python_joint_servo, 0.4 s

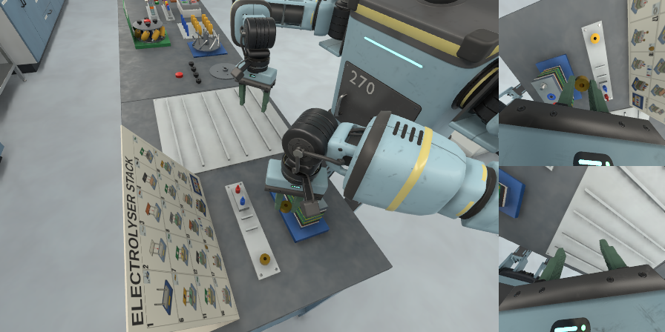R joints 99 49 -81 123 90 -96 37, 381 -198 184, 1 1 -100, 60 -80 0, 65. L joints 111 32 -100 95 96 -83 114, 490 150 169, 1 0 -100, 79 -62 1, 26. Torso joints 495. Base. Camera 713 333 619, -35 -54 -76, -88 48 6
right.servo_j([1.720, 0.858, -1.408, 2.145, 1.576, -1.672, 0.642])
right.gripper.move(0.065)
left.servo_j([1.945, 0.567, -1.753, 1.664, 1.680, -1.453, 1.986])
left.gripper.move(0.026)
torso.move(0.495)
base.move(0.000, 0.000, 0.000)

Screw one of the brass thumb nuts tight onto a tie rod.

left.servo_j([2.014, 0.681, -1.758, 1.962, 1.699, -1.461, 2.592])
left.gripper.move(0.022)
